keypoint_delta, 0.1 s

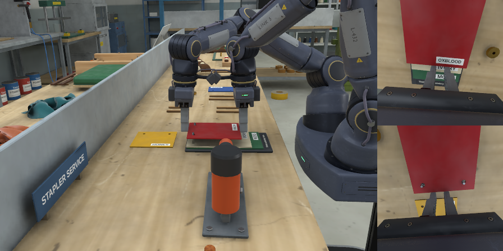R -18 338 940, -3 100 0, -6 0 -100, 16. L 148 339 928, 3 100 -1, 6 1 100, 17. Base. Camera 388, -1 34 94, 100 2 0

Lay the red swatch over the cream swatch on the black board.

R504515498507499497508499506 L495510499493501497494501506 B500500500
